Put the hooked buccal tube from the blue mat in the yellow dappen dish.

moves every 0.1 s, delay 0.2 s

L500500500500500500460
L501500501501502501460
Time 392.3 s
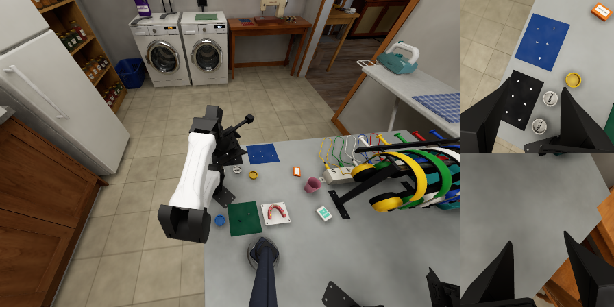C553 R649627251559572536581451467075 L511617358543581539534526409075

L502501502502506502460
L504502503504510505470
L506503504506515506500
L507503505508518507500
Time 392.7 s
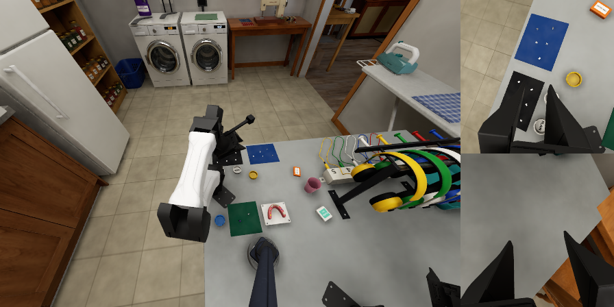C553 R649627251559572536581451467075 L512617358543582538528529408019

L507504506508519508500
L508504505508520508500
L508503505508520508500
L507502506509519507500
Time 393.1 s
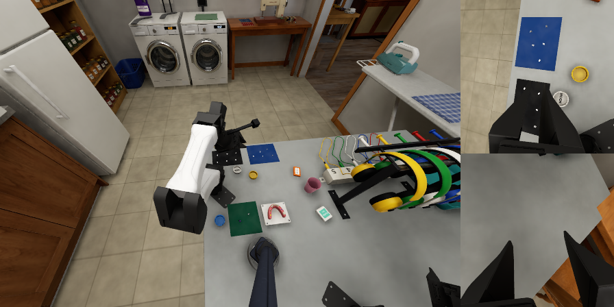C553 R649627251559572536581451467075 L515620360544583535499539408019

L508501506509519507500
L507501506509520507500
L507501506509521507500
L506502507510520507500
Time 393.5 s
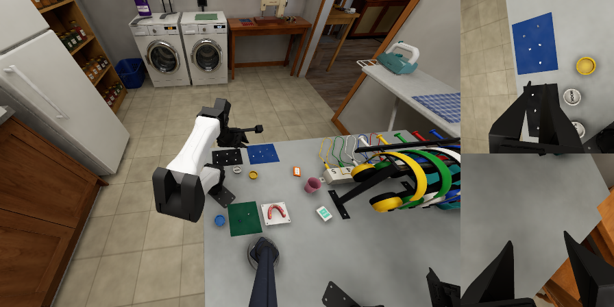C553 R649627251559572536581451467075 L518621362545583532476546414019

L507503507509520507500
L507503507509520507500
L507502507509520506500
L507502506510520506500
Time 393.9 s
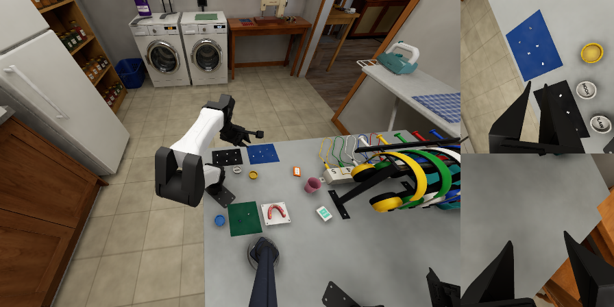C553 R649627251559572536581451467075 L521623364545584529449551431019

L508502506510519506500
L508503506509519506500
L508503507509519506500
L507503507509520505500
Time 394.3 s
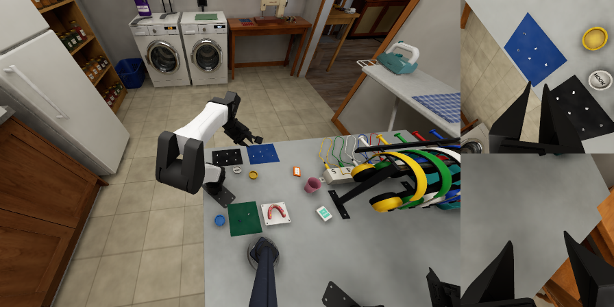C553 R649627251559572536581451467075 L523625365546585526430552452019

L507503507510520505500
L508503507509520505500
L508503506509520505500
L508504507509519505500
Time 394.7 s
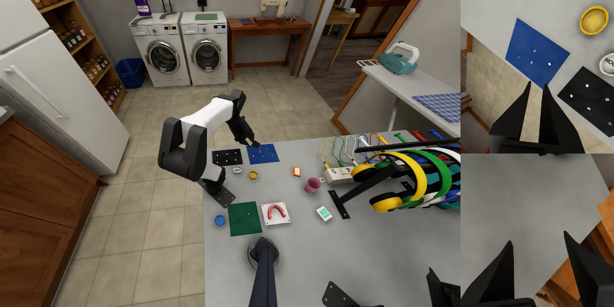C553 R649627251559572536581451467075 L526627367546585524418551475019

L508504507510519504500
L508504507510520504500
L507504507509520504500
L507505507509519504500
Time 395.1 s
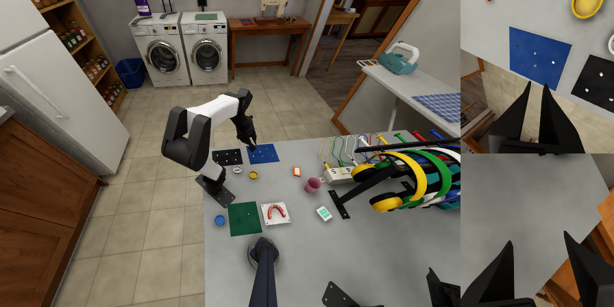C553 R649627251559572536581451467075 L528630368547586521412548502019

L507505507509519504500
L507505506509520504500
L508504507510520504500
L507505507510520503500
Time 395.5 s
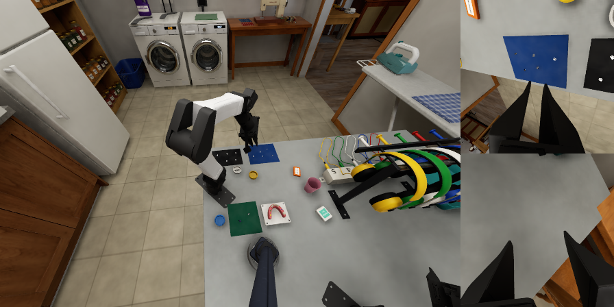C553 R649627251559572536581451467075 L530632370547586518414541529019

L507505506510520503500
L507506506509520503500
L508505506509519503500
L507505506509519503500
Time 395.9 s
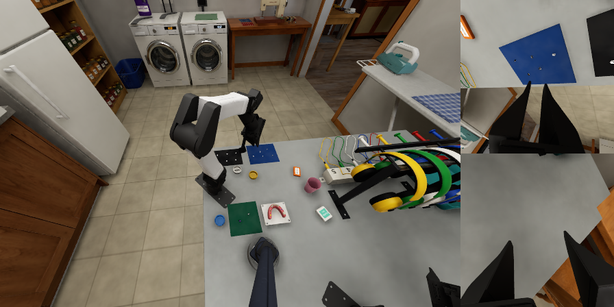C553 R649627251559572536581451467075 L532636371548587515425531558019

L507506506509520503500
L507507506509520502500
L507507506510520502500
L507507505510520502500
